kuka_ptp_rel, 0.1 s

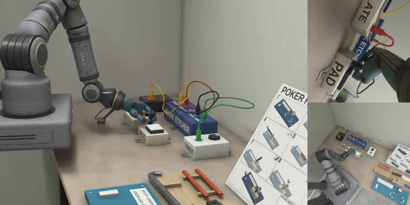R joints -67 52 -15 124 67 -57 -77, 428 165 53, 60 -69 -40, 75 66 -4, 2, tips 13 28 89, 16 47 90, 6 38 53. Torso joints 588. Base. Camera 222 -1377 558, 13 95 -27, 99 -13 1

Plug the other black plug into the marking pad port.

PTP_REL {A1 0.05, A2 0.20, A3 -0.02, A4 -0.10, A5 -0.22, A6 0.09, A7 -0.03}
GRIP(0.0)
SET_thumb({thumb_x 0.0, thumb_y 0.5, thumb_z -1.0})
